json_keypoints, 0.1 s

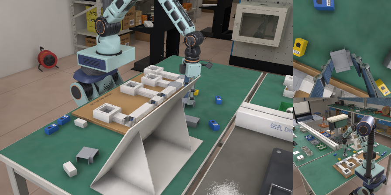R 549 -58 43, -1 0 -100, 68 -74 -1, 56. Base. Camera 976 -1149 613, -46 77 -45, 85 52 2
{"arm": {"points": [550.1, -58.6, 162.6, 523.4, -30.5, 42.8, 575.0, -86.5, 42.4]}, "base": [0.0, 0.0, 0.000]}

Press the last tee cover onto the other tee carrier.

{"arm": {"points": [550.2, -58.7, 162.8, 527.3, -34.6, 43.0, 571.5, -82.6, 42.6]}, "base": [-0.1, -0.2, 0.000]}
